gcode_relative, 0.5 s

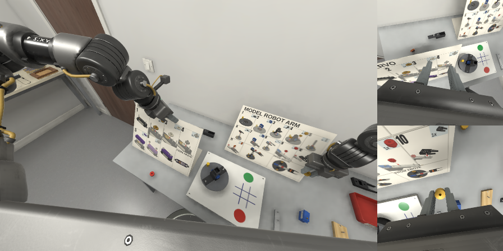R 378 -519 146, 4 -4 -100, -40 -92 2, 24. L 479 106 354, 33 -38 -86, -76 -65 0, 40. Base. Head 5 50. Camera 127 7 726, 64 6 -77, 9 -100 0

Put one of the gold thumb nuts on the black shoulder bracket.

T1 G91 G1 X8.5 Y62.6 Z-1.0 A-6.6 B-2.2 C29.8 S0.3
